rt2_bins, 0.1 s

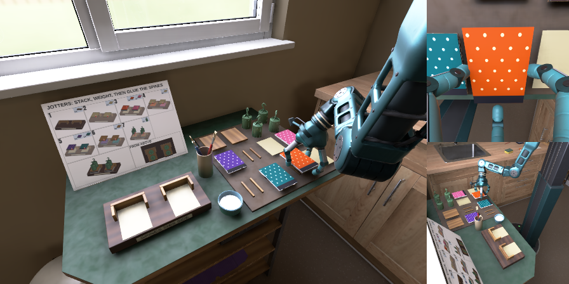R 404 -110 55, 0 0 -100, -17 -98 0, 85, tips 0 -52 153, 46 27 153, -41 23 152. Base. Camera -103 266 551, 80 -10 -59, -14 -99 -2

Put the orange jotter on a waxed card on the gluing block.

0 124 141 133 128 128 128 139 128 130 128 126 127 128 130 127 128 128 128 128
